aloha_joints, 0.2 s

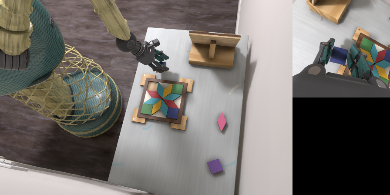R joints 142 -12 -18 133 -31 24 -132, 652 -331 77, 52 -15 -84, -27 -96 0, 48. Torso joints 596. Camera 600 -919 1077, -6 41 -91, 96 -24 -17
[2.476, -0.215, -0.309, 2.314, -0.547, 0.421, -2.311, 0.43, 0.596]

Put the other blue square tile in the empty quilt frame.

[2.487, -0.202, -0.361, 2.370, -0.494, 0.432, -2.309, 0.34, 0.597]
